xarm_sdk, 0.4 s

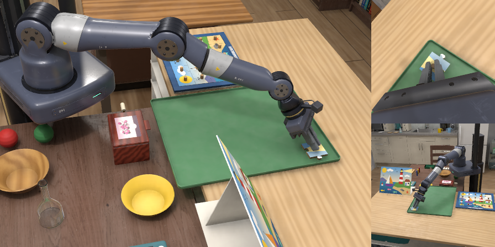R 699 511 30, 57 27 -78, 42 -91 0, 10. Base. Camera 1191 -486 1011, -55 51 -66, 66 75 3
arm.set_servo_cartesian([699.0, 511.1, 29.8, -179.9, -38.8, 25.0])
arm.set_gripper_position(79)
base.move(0.0, 0.0, 0.0)

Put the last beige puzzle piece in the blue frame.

arm.set_servo_cartesian([696.8, 509.3, 51.8, -179.4, -39.1, 23.6])
arm.set_gripper_position(0)
